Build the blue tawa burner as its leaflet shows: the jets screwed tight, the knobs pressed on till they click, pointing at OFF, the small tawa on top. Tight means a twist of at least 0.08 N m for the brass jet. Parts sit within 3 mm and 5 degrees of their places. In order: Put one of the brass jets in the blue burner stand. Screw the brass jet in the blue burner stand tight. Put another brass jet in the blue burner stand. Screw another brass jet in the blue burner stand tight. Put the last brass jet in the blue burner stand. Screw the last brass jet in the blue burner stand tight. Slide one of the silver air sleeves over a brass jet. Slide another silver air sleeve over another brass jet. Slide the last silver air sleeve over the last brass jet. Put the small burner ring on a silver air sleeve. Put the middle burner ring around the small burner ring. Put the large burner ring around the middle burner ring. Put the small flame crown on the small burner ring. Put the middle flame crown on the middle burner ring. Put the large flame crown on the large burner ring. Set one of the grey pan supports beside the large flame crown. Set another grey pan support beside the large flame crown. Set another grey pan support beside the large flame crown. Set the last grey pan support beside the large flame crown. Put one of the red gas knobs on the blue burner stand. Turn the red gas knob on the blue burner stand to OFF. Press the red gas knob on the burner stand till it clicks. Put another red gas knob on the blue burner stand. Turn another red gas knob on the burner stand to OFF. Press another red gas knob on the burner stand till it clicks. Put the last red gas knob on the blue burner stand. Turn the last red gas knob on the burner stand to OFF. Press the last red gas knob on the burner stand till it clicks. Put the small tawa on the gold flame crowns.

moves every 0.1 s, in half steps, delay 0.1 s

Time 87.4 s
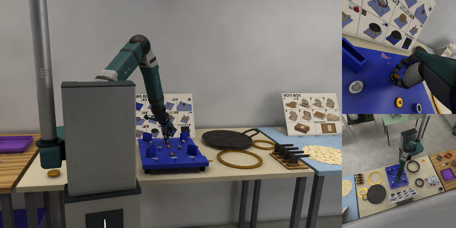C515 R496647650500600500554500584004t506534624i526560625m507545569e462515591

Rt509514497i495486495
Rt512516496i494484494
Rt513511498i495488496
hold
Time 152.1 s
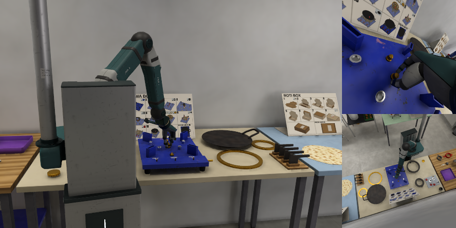C515 R499648634500600500561500579011t515528625i516565625m506543574e466512586

R500496500
R500496500
R500496500
R500496500
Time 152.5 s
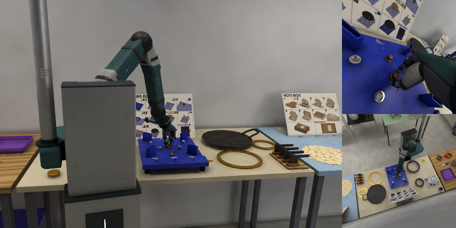C515 R499647634500600500561500579011t515528625i516565625m506543574e465511585

hold
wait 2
Rt500506500i500496500
hold
Rt500506500i500495500
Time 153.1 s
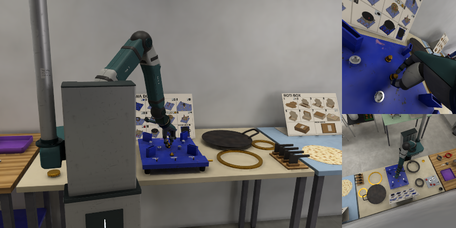C515 R499646634500600500561500579010t515529625i516565625m506543574e465511585

Ri500495500
Rt500500499i500495500
R500500500t500503499i500499499
Rt501509498i501494498m500500499
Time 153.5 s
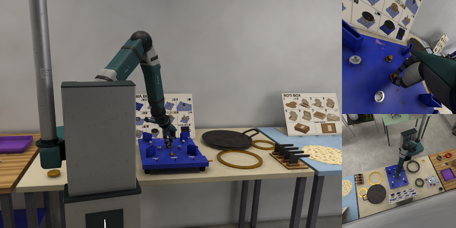C515 R499646634500600500561500579004t515532625i516560626m506543574e465511585

Rt501515496i502488496m500500497
Rt502517494i503485494
Rm500500497
Rt501517494i502485494m500500497
Ri502485495m500500497
Rm500500497
hold
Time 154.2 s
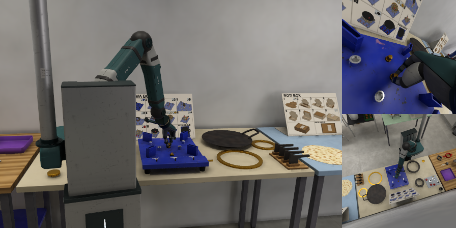C515 R499647634500600500562500579002t515535624i516559625m506544569e465511585

Rm500500497
hold
Rm500500497
hold
Rm500500497
hold
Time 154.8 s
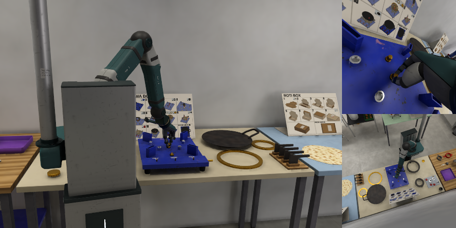C515 R499646634500600500562500579002t515534624i516559625m507544564e465511585

hold
R498500502t502526489i504476489m500501500
R498502502t505536482i507466481
R498504502t505537481
R498502502i506466480
hold
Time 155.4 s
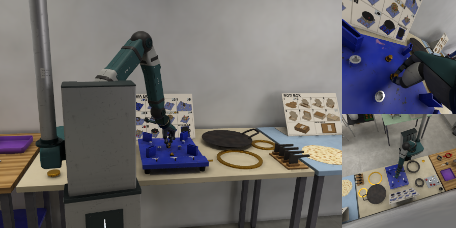C515 R499647634500600500562499579001t515535624i516558625m507545563e465511585

hold
Rt501508497i501492497m500500501
Rt500496500i500504500m500500502
Rt498496500i501505500m500500503
Rt495498500i505503500m500500503
Rt491502500i509499500
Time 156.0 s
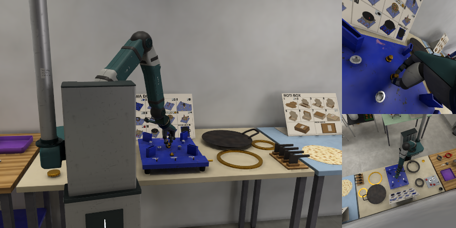C515 R498647634500600500561500579007t513531624i518562625m507545566e465511585

Rt490505500i510495500m500500502
Rt493506500i506494500
Rt501509500i500492499m500500502
Rt509513498i495487496
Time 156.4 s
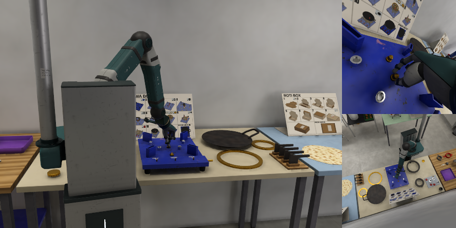C515 R498647634500600500561500579000t504537624i526556625m507545568e465512585

Rt513515497i494485495
Rt514510498i495489496
hold
Rt513511496
Rt513513496i497488495m500500501
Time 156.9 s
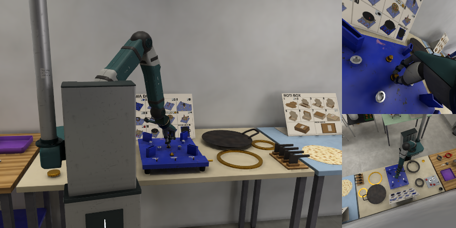C515 R498647634500600500561500579000t507537624i522555625m507545569e465511585

Rt514514495i497487494
Rt514515495
Rt514516494
Ri498486494
hold
Rt509498501i497503500
Rt509495501i498506500
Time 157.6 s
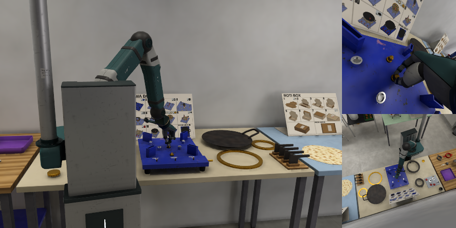C515 R498647635500600500561500579000t505536623i518556625m507545570e465512586

Rt508495500i499506500
Rt501498499i503502499
Rt494501500i507499500
Rt490504500i509496500
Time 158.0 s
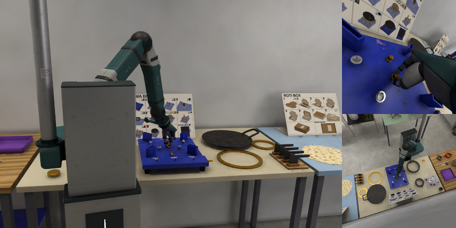C515 R498647634500600500561500579007t513531624i517562625m507545570e465512585

Rt491506500i508495500
Rt498508499i503493499
Rt507511499i497489498
Rt512514497i494485495
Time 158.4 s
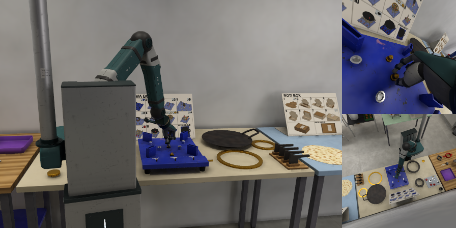C515 R498647634500600500561500579000t504538624i527556625m507545570e465511585

Rt514510498i494489496
hold
Rt513511498
Rt513512497
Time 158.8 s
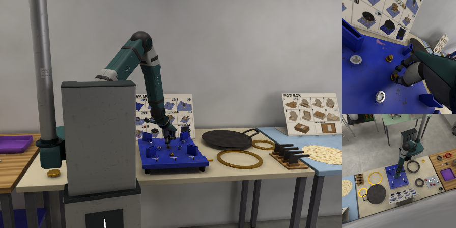C515 R498647634500600500561500579000t507538624i523555625m507545570e465511585

Rt514513496
Ri498488495
Rt514514495i497487494
hold
Rt514515495
Rt511516495i500485494
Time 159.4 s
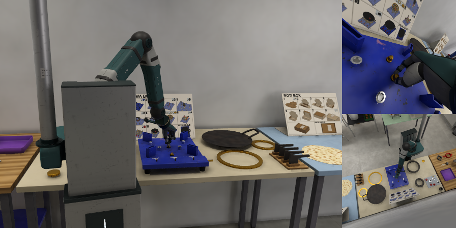C515 R498647635500600500561500579000t506537624i519556625m507545570e465512585

Rt509509497i501492496
Rt506499500i501502499
Rt505494501i501506500
Rt506495501i500505500
Rt505497500i498504500
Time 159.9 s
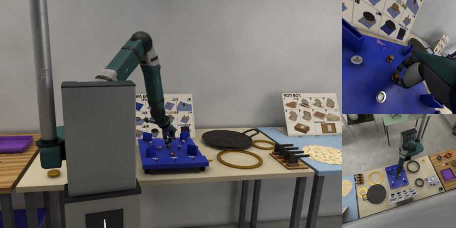C515 R498647634500600500561500579005t509533624i520560625m507545570e465512585

Rt505498500i497502500
Ri497501500
Rt499500500i500499500
Rt501500500i498500500m500499503
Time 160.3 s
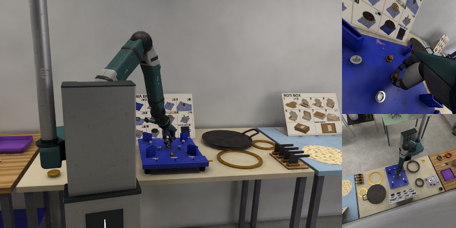C515 R498647634500600500561500579008t514531624i517563625m507545570e465511585

Ri498500501m500499504
Rt502496501i498505501
R496470500t501495500i499505500
R488430501500498500500
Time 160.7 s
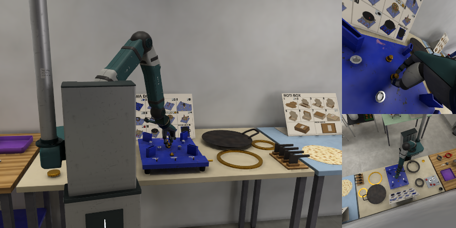C515 R498646634500600500561500579010t515529624i516565626m507544574e465511585

R458426502500492500500t500498500
R423454504500484500500
R403480508498478500500
R396494509498476500500
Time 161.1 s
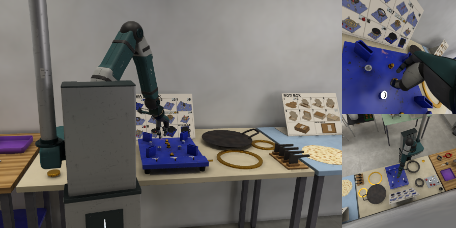C515 R485634635501600500553500585015t515526624i515568625m507544574e453500578

R392498509500476502500
R390500508500476502500
R388502508500474502500
R388502508500472502500
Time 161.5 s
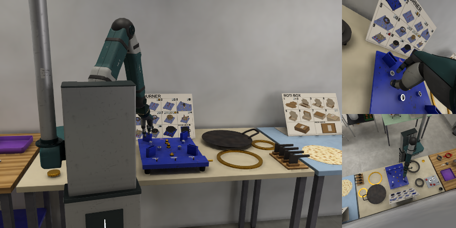C515 R465633636501600500539500592015t515526624i515568625m507544574e446499579

R388500508500472500500
R386500510500472502500
R387500508500472502500
R387500508500470502500
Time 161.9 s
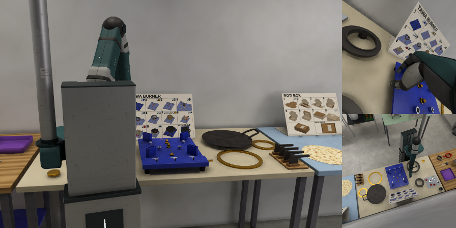C515 R443633637500600500519500598015t515526624i515568625m507544574e437497580

R387500508500470502500
R387500508500470502500
R387500508500470502500
R387502506500472502500
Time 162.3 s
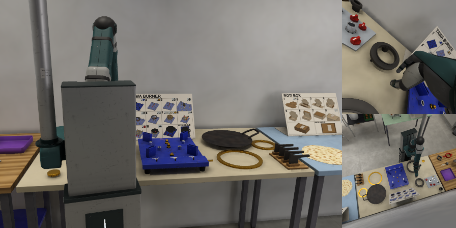C515 R421633639501600500497500600015t515526624i515568625m507544574e427497581

R387502506500472502500
R387500506502472502500
R387500506500472502500
R387500506500474502500
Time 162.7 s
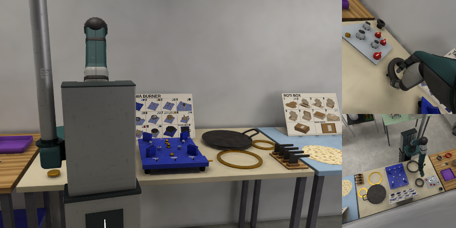C515 R395633641501600500474500596015t515526624i515568625m507544574e415499582

R387500506500474502500
R387500504500476502500
R387500504500478502500
R387500504500478502500
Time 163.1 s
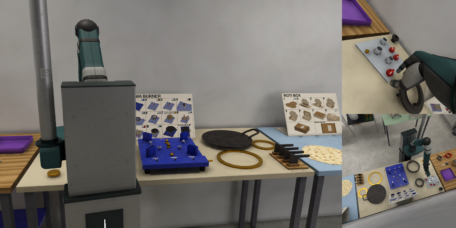C515 R373633642501600500457501590015t515526624i515568625m507544574e405502583

R387502504500478502500
R389504504500480502500
R403522504500484502500
R423546502500488502500
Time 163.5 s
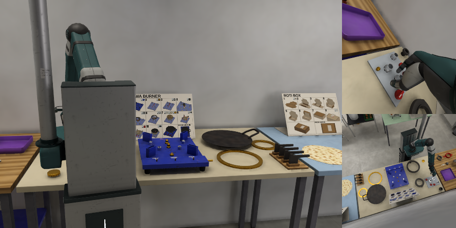C515 R353634644501600500446501584015t515526624i515568625m507544574e398505583

R452556499500492502500
R478554498
R494536497
hold
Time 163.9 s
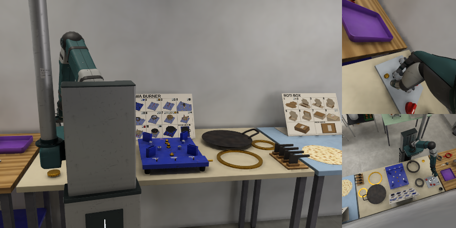C515 R345645644500600499442501581015t515526624i515568625m507544574e389514588

hold
hold
R488514501500498500500
R478530502500496500500
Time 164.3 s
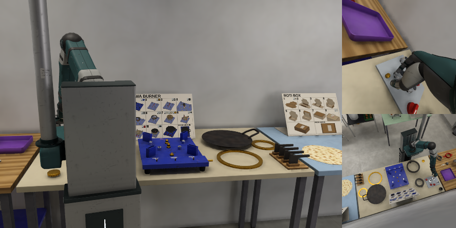C515 R344647644500600500441500581015t515526624i515568625m507544574e388516590

R482538502
R492534501
R500528498
R500522498
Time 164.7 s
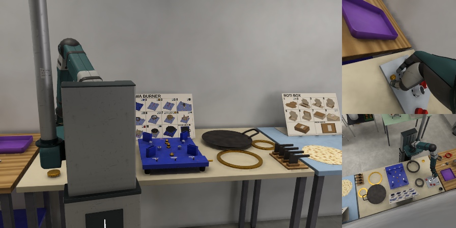C515 R341653644500600499440501580015t515526624i515568625m507544574e385521592

R500514500
hold
hold
hold
Rt500506500i500496500
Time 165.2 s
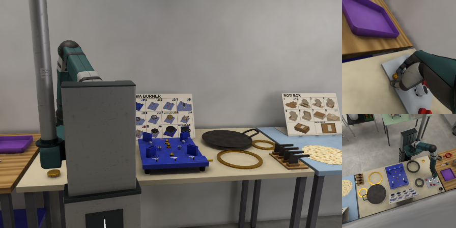C515 R341656644500600499440500580015t515526624i515568625m507544574e384523593

hold
Ri500496500
Rt500505500i500496500
Rt500504500i500496500
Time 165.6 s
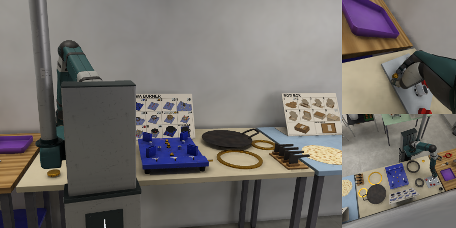C515 R341656644500600499440500580007t515532624i515564625m507544574e384523593

Rt500504500i500496500
Rt500500499i500499500
Rt501504499i501496499
Rt501508497i501492497m500500497
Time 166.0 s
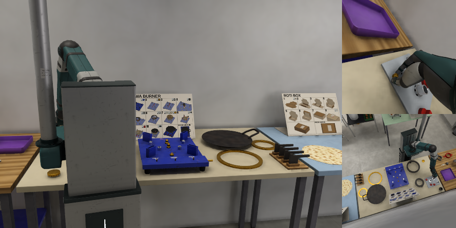C515 R341656644500600499440500580004t515534624i515562626m507544574e384523593

Rt501509497i501491497
Rm500500497
Rm500500497
Rm500500497
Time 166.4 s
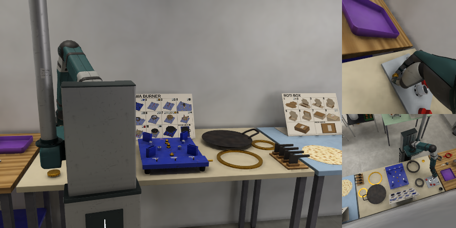C515 R341656644500600499440500580002t515535624i516560625m507544571e384523593

Rm500500497
hold
R500476500m500500497
R500434500
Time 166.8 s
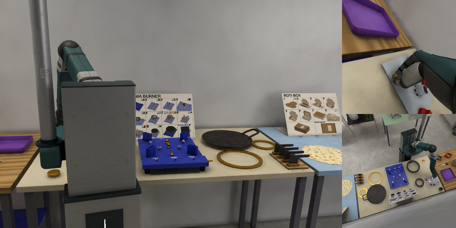C515 R341656644500600499440501580002t515535624i516560625m507544568e384523593

R502402500
R504394498t500508498m500500497
R521402496500502500500
R549420489500506500500
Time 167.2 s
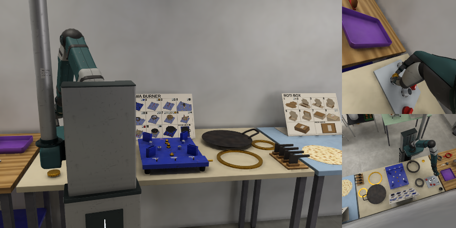C515 R343633644500600500441500581002t515535624i516560625m507544564e392507583

R574446482500510500500
R593474478498514500500
R601494477498516500500
R605500477498518500500
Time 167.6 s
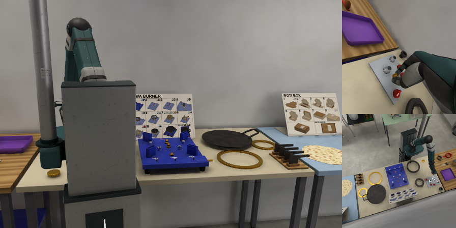C515 R358626639500600500448500585002t515535624i516560625m507544563e401500577

R607500477500520498500
R607502477500520498500
R607502477498522498500
R609502479498524498500
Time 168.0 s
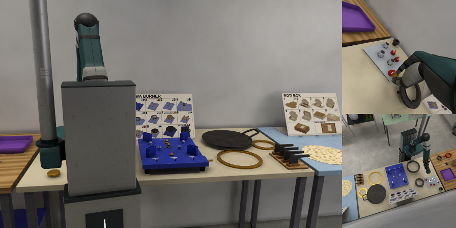C515 R380626634500600500461500592002t515535624i516560625m507544563e410495573

R610500492500526498500
R610500510500528498500
R610502522500530498500
R612502522500532500500
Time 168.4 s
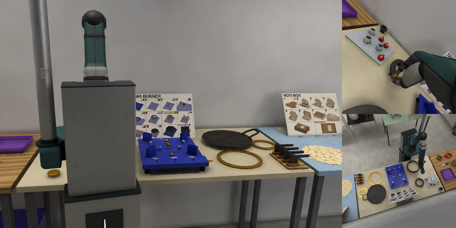C515 R405626633500600500482500598002t515535624i516560625m507544563e420492571

R613500518500532500500
R615500512500530498500
R616502506500530498500
R617502500500532498500
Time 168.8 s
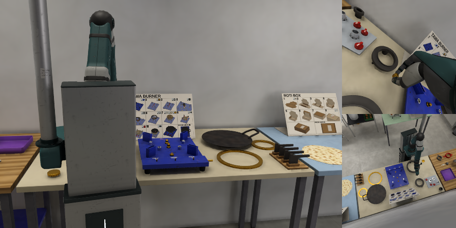C515 R427626636499600500505500600002t515535624i516560625m507544563e428492572

R617500494500532498500
R616500486500530498500
R615500480500530498500
R613500474500532498500
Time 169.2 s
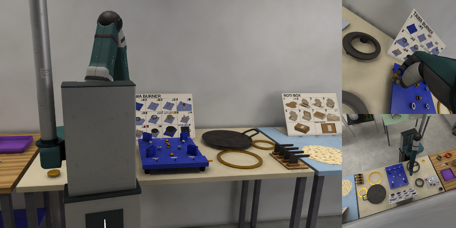C515 R447626634499600500525500597002t515535624i516560625m507544563e434492571

R610500467500532500500
R609502459498532498500
R607502455498530498500
R604500449500530498500
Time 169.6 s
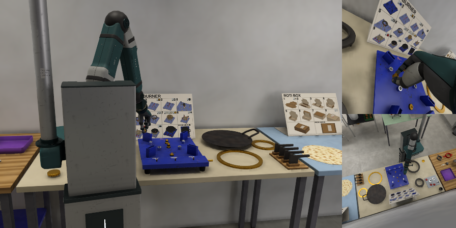C515 R471626625499600500548501587002t515535624i516560625m507544563e444492568

R601500442500532498500
R597500436500532498500
R594502432498530498500
R588506427498530498500
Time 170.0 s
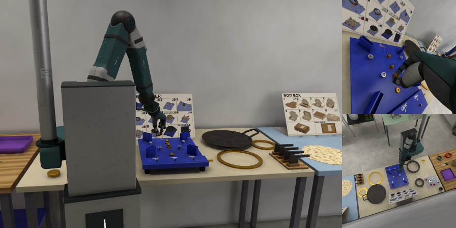C515 R490626613499600500567500574002t515535624i516560625m507544563e451492563

R577526436500526498500
R561554458500520500500t502508498m500501500
R543566478498510500500
R523562490498504498500
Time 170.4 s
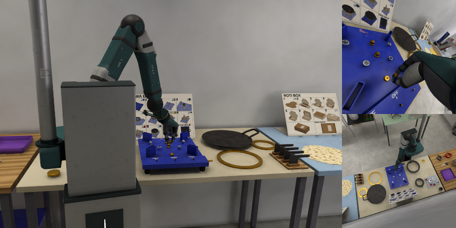C515 R501633605499600500577501564002t515535624i516560625m507545563e459496564

R509542493
R502518496
R500504498
hold
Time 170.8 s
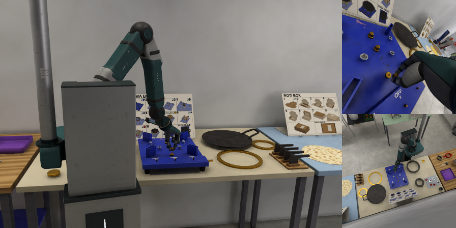C515 R503641604500600500577500564003t516535624i516560625m507545563e467502569

hold
R501506512500498500500
R500512522500496500500
R500514518500496500500
R499512510
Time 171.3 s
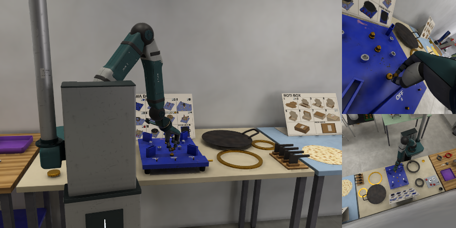C515 R503642606500600500576500565003t516535624i516560625m507545563e468504571

R498508504
hold
R500500500
hold
